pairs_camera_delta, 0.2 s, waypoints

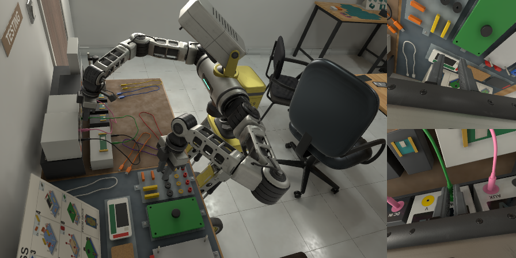R -451 -52 1076, -40 71 58, 28 70 -66, 9. L -103 147 871, -37 76 54, 53 65 -55, 26. Base. Camera 902, 15 -71 -69

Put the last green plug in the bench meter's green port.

R: position x=+0 y=+0 z=+0 grip=+12 | L: position x=+0 y=+0 z=+0
